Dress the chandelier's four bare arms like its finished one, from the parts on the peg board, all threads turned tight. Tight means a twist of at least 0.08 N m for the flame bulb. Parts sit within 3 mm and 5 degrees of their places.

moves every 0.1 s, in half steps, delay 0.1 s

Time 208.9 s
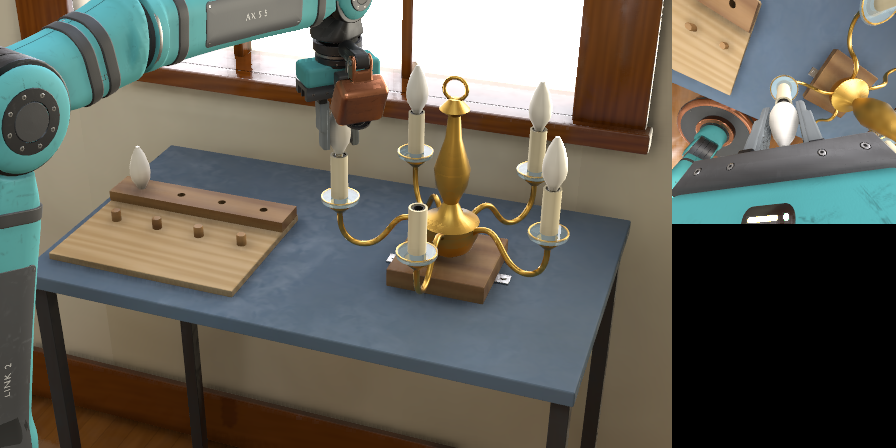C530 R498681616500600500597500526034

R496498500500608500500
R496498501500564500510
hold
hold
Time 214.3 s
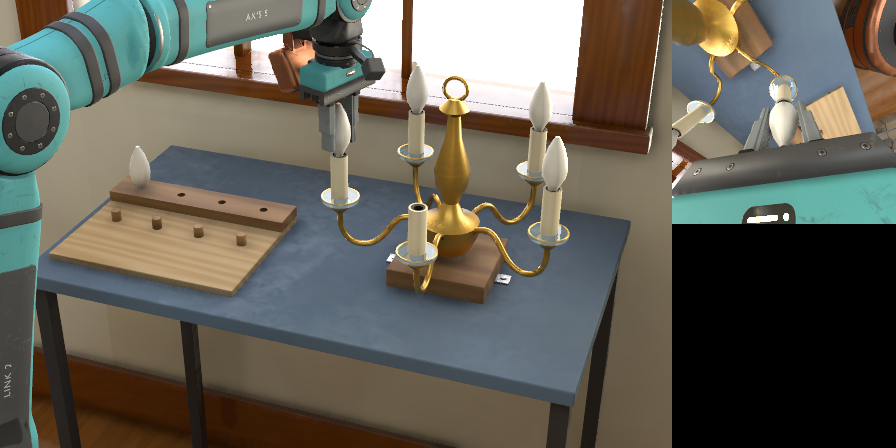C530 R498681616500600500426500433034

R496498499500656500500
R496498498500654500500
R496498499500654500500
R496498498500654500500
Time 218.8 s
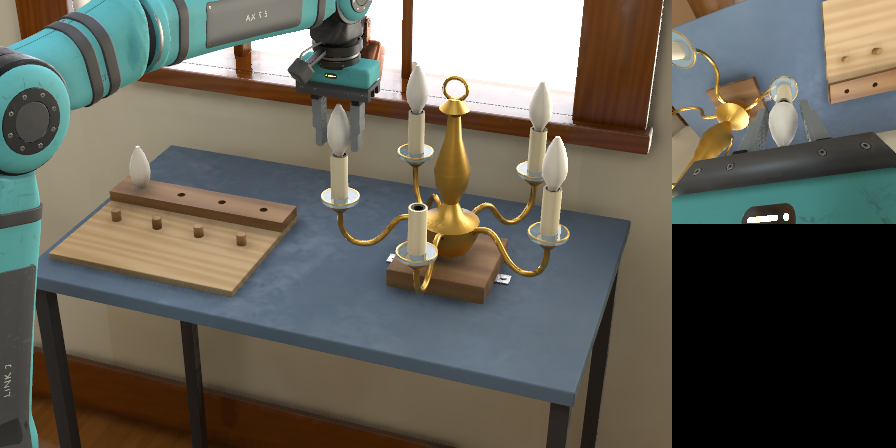C530 R498682616500600500405500530044

R498496498500356500500
R498496500500354500500
R498498499500354500500
R498498499500360500500
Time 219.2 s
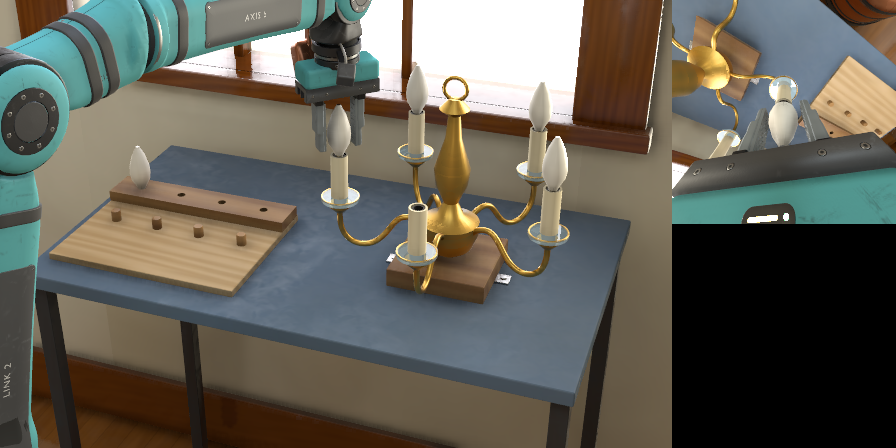C530 R498682616501600500411500454044

R498498499499398502500
R499496498498440501500
R497496499
R497498499500494500486
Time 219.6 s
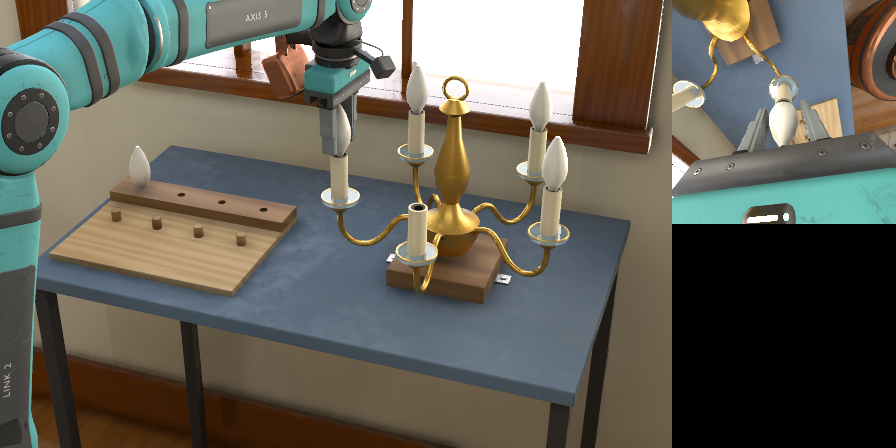C530 R498682616500600500454500411044

hold
hold
hold
R497498499500506500500
R497498499500540500500
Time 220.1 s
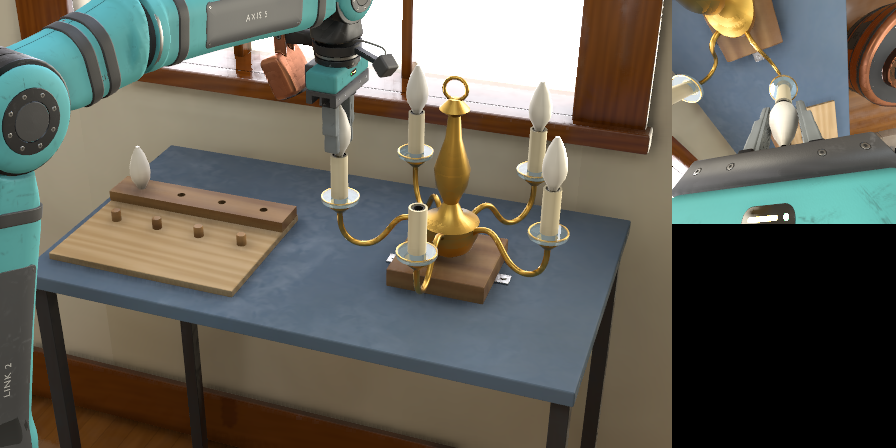C530 R498682616500600500457500410034

R497498499500582500500
R497498499500616500500
R497498499502632499500
R497498497501636499500
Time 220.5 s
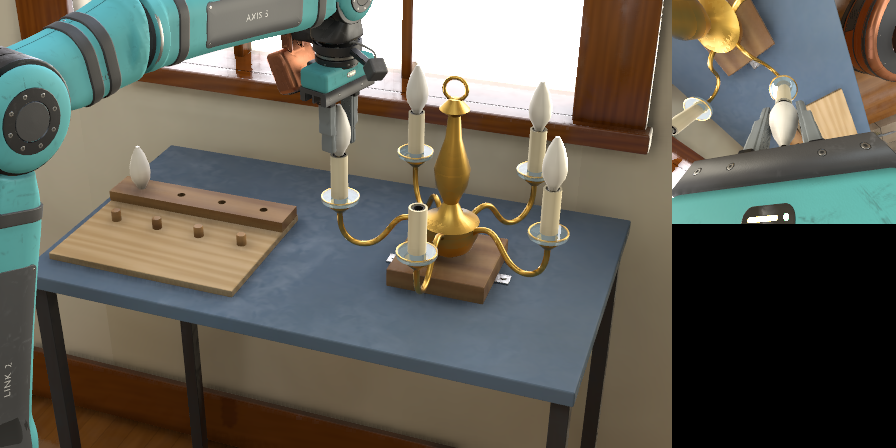C530 R498682616500600500430500428034

R497498498501638498500
R496498498500638500500
R497498497500638500500
R496498498500638500500
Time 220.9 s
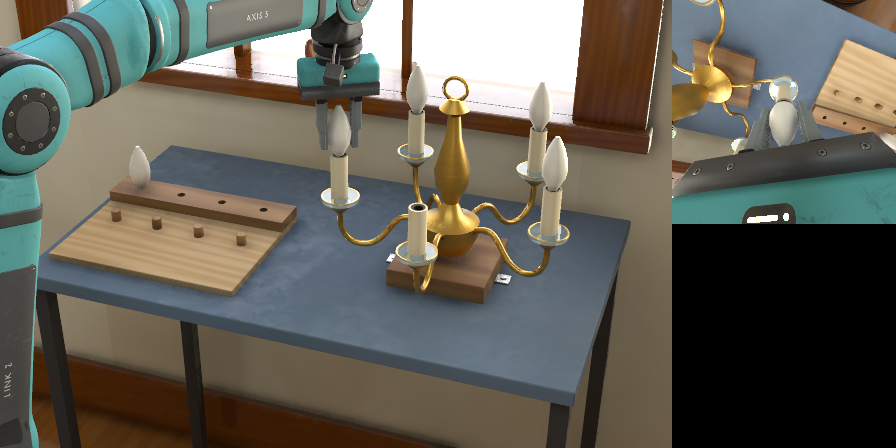C530 R498682616500600500400500493034

R496498498500638500500
R495498497500638500500
R496498497500638500500
R496498498500638500500
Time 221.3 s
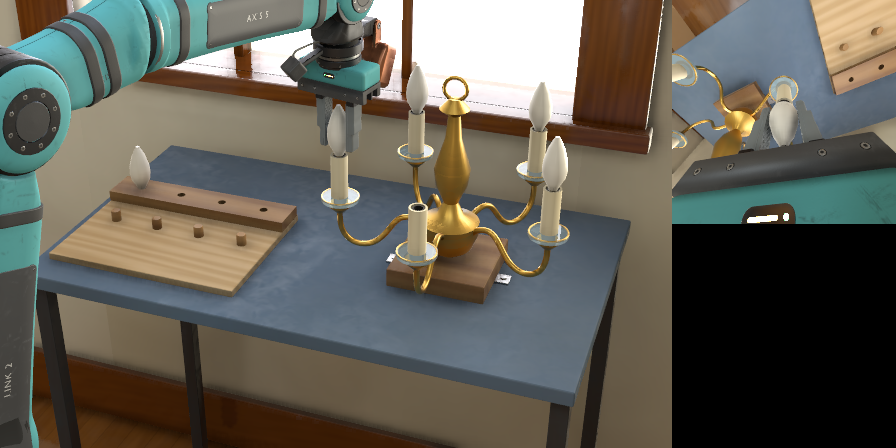C530 R498682616500600500422500562034

R496498499500638500500
R497498498500632500500
R496498499500624500500
R496498499500616500500
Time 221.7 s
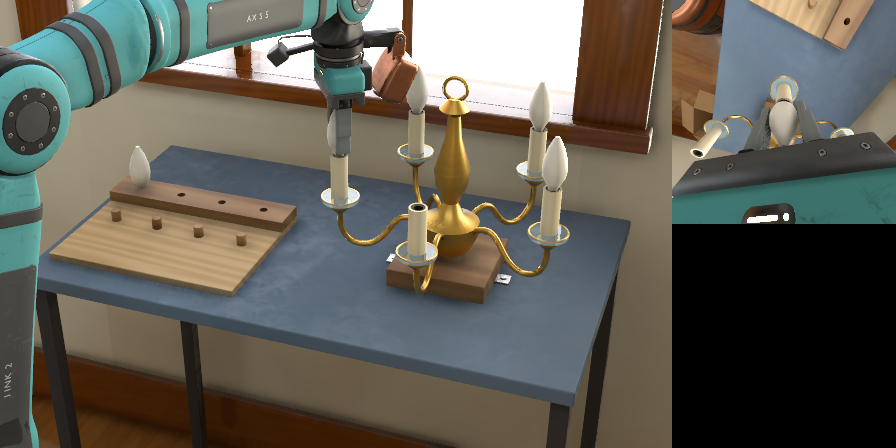C530 R498682616500600500484500599034

R496498498500608500500
R496498499500578500500
R496498499500546500500
hold
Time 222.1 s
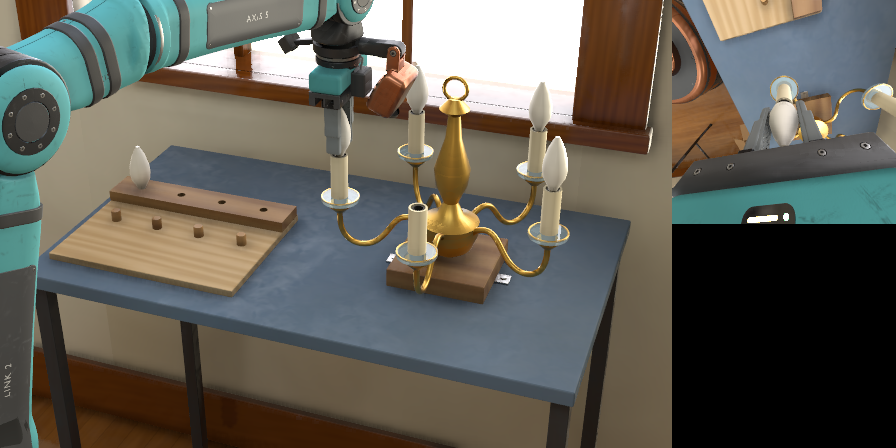C530 R498682616500600500541500591034

hold
hold
hold
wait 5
R499498498500502500517
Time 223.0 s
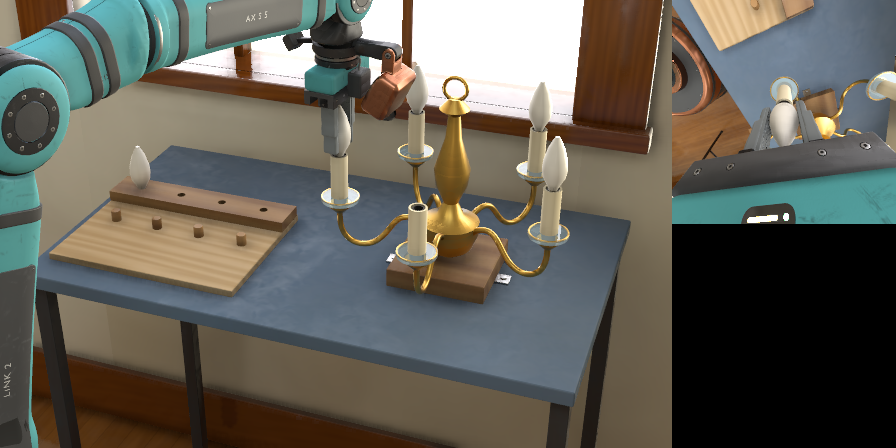C530 R498682616500600500548500588034

hold
hold
hold
hold
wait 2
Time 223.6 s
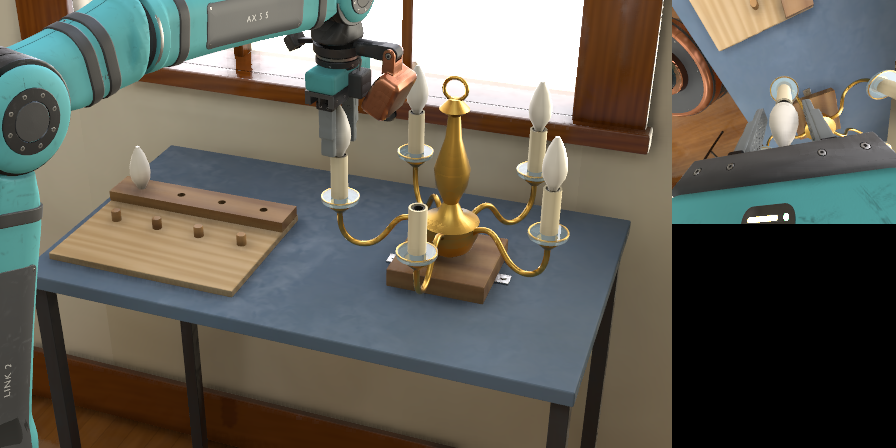C530 R498682616500600500549500587051

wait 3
R496480497
R496460497
R496434497
R497416499
R497408499
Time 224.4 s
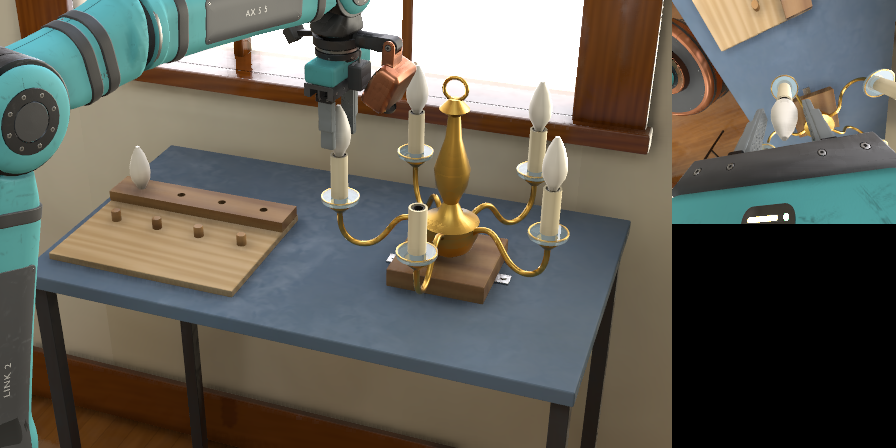C530 R498678616500600500549500587051

R494410501500498500500
R480426509500494500500
R462446521500486500500
R433470541500478500500
